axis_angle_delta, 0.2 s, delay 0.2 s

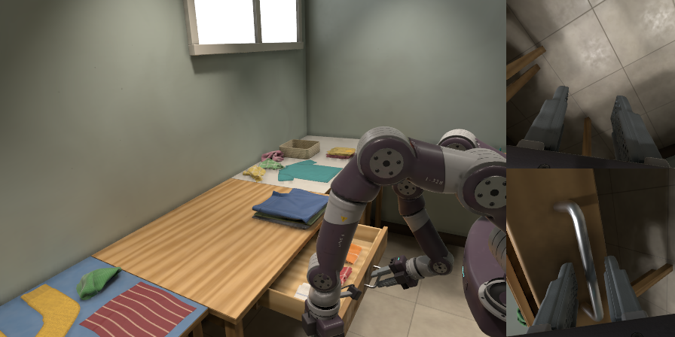R 389 -193 706, 82 0 -57, -57 -1 -82, 30. L 398 296 827, 0 0 -100, -76 64 0, 46. Base. Camera 173 857 1485, 53 -78 -32, -84 -54 -7

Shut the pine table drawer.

right position: 0.6 0.0 -0.5; rotation: 0.18 0.98 -0.01 0.1
left position: 0.0 0.0 0.0
base: 0.0 0.0 0.0
